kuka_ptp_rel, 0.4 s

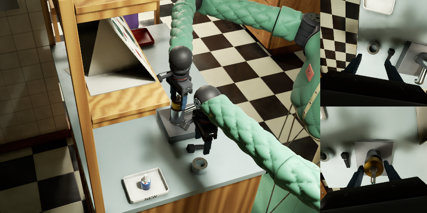R joints 97 31 -88 109 -83 93 -125, 696 -3 143, 0 0 -100, 41 -91 0, 57. L joints 109 54 -101 121 101 -88 75, 650 222 143, 0 0 -100, 17 -99 0, 66. Torso joints 566. Base. Camera 933 1125 1185, -11 -72 -68, -99 14 1

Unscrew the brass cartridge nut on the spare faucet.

R: PTP_REL {A1 1.32, A2 -0.01, A3 -1.58, A4 0.03, A5 0.72, A6 -1.08, A7 34.24}
